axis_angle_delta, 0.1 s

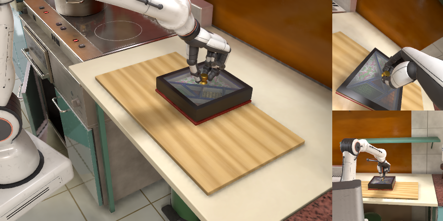R 610 -264 97, 2 0 -100, 96 -28 2, 15, tips 21 49 177, 34 84 178, 8 86 178, -14 60 79, -31 60 72. Base. Camera -262 -807 709, 63 50 -59, 62 -78 1

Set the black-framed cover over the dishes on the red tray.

position: 0.0 0.0 -0.4; rotation: 0.14 -0.92 -0.37 0.1; gripper: 0.0; thumb: 0.4 2.8 -1.0; index: -0.3 -1.4 -0.5; middle: 0.0 -1.4 -0.6; ring: 0.0 0.0 0.0; little: 0.1 0.0 0.0
base: 0.0 0.0 0.0
